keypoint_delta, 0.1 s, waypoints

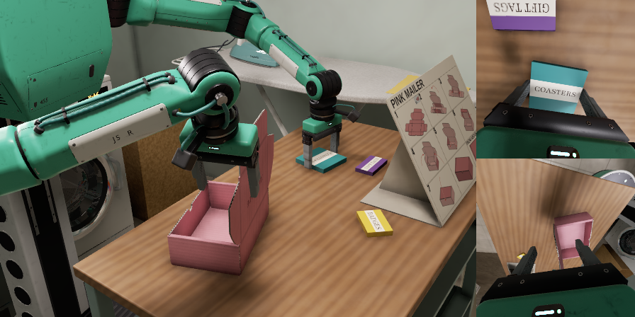R -35 404 723, 7 95 31, -96 -2 29, 80. L 202 619 1243, 0 100 0, -75 0 -66, 98. Base. Camera 633, -2 44 90, 100 5 0

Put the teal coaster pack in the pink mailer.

R499499500 L500460500503500503497500497 B500500500
